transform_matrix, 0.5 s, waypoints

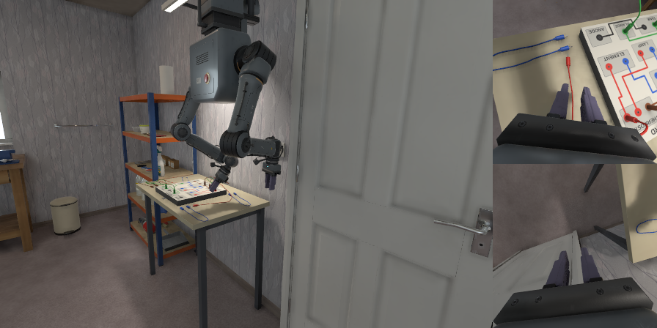R 218 -118 989, -4 3 -100, 4 100 3, 25. L 68 255 900, -52 25 -82, 37 93 5, 26. Base. Camera -548 -1063 1355, 54 82 -20, 84 -55 2
right matrix: -0.998 0.038 -0.039 0.218 0.037 0.999 0.028 -0.118 0.041 0.027 -0.999 0.989; gripper: 0.025
left matrix: -0.770 0.372 -0.518 0.068 0.280 0.927 0.250 0.255 0.573 0.047 -0.818 0.900; gripper: 0.026
base: 0.000 0.000 0.000

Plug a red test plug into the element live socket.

right matrix: -0.998 0.038 -0.039 0.218 0.037 0.999 0.029 -0.117 0.040 0.027 -0.999 0.989
left matrix: -0.741 0.264 -0.617 0.044 0.202 0.964 0.170 0.250 0.640 0.001 -0.768 0.891
